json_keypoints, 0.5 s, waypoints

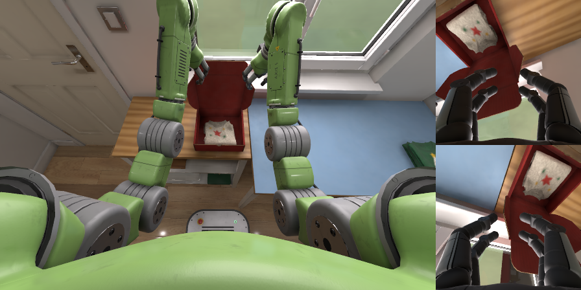R 631 -153 326, 28 7 -96, -37 93 -4, 37, tips 19 -26 146, 18 28 147, -18 27 147, -18 -27 147. L 632 95 354, 31 0 -95, 42 90 14, 39, tips 19 28 147, 18 -27 146, -18 -28 146, -18 28 146. Base. Head 0 62. Camera 99 0 775, 47 0 -88, 0 -100 0
{"right": {"points": [596.5, -161.4, 440.6, 641.2, -179.5, 327.0, 620.2, -126.3, 324.7], "thumb": [18.8, -25.6, 146.4], "index": [18.4, 27.6, 146.9], "middle": [-18.4, 27.0, 146.9], "ring": [-18.4, -26.8, 146.7]}, "left": {"points": [594.8, 94.5, 468.6, 644.3, 121.5, 358.6, 619.6, 68.4, 350.4], "thumb": [18.5, 27.6, 146.6], "index": [18.4, -27.5, 146.3], "middle": [-18.4, -27.7, 146.4], "ring": [-18.4, 27.8, 146.4]}, "base": [0.0, 0.0, 0.000], "head": [0.000, 1.082]}

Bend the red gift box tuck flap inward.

{"right": {"points": [589.9, -191.1, 441.8, 636.4, -191.2, 329.5, 614.0, -160.6, 326.7], "thumb": [18.8, -16.7, 146.4], "index": [18.4, 16.3, 146.9], "middle": [-18.4, 15.7, 146.9], "ring": [-18.4, -17.3, 146.7]}, "left": {"points": [584.4, 80.0, 483.2, 644.9, 102.2, 377.7, 607.4, 57.9, 363.7], "index": [18.4, -27.8, 146.4], "middle": [-18.4, -28.0, 146.5], "ring": [-18.4, 28.2, 146.5]}, "base": [-0.1, -0.1, 0.000]}
